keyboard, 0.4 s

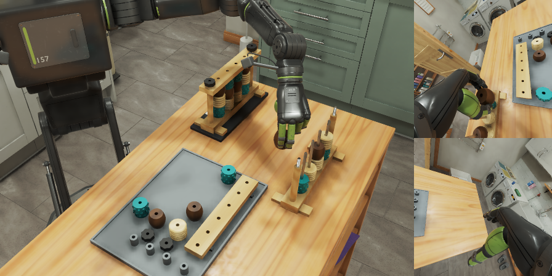R -439 597 610, 0 100 0, 34 0 -94, 96, tips 15 -12 123, 21 106 124, 4 106 125, -13 107 122, -28 104 102. L 174 749 849, 0 100 -1, -3 1 100, 35, tips 16 -19 124, 24 -69 125, 6 -69 126, -10 -43 55, -22 -42 51. Base. Camera 938, -1 66 75, 100 2 0

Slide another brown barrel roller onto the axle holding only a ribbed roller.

L> d51 r26 w11 q16 x15
